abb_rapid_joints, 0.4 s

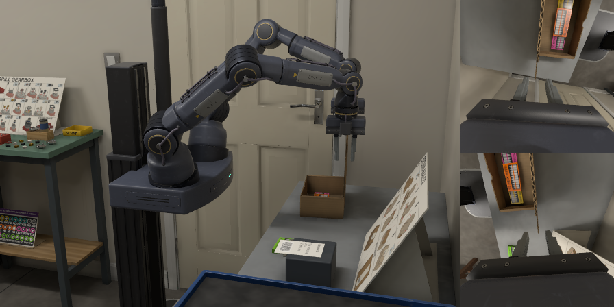R joints -10 52 18 61 -33 79 -64, 586 -65 216, 0 0 -100, 99 10 0, 35. L joints -10 38 -9 75 -16 69 -76, 557 218 217, 0 0 -100, -100 -10 0, 35. Torso joints 540. Base. Camera 775 -1660 684, -31 91 -28, 95 32 -3
T_ROB_R: MoveAbsJ [-10.3,52.3,17.6,60.7,-32.9,78.8,-64.2], vmax, fine, tool0;
T_ROB_R: g_MoveTo 34.9;
T_ROB_L: MoveAbsJ [-9.7,38.1,-8.9,74.7,-15.8,69.2,-75.8], vmax, fine, tool0;
T_ROB_L: g_MoveTo 34.5;
Set_torso [539.7];
Set_base [0.0,0.0,0.0];

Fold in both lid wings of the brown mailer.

T_ROB_R: MoveAbsJ [-9.4,54.3,16.8,63.5,-33.6,74.1,-63.2], vmax, fine, tool0;
T_ROB_R: g_MoveTo 0.0;
T_ROB_L: MoveAbsJ [-8.1,40.1,-8.9,77.8,-16.0,63.4,-75.7], vmax, fine, tool0;
T_ROB_L: g_MoveTo 0.0;
Set_base [0.0,0.1,0.0];
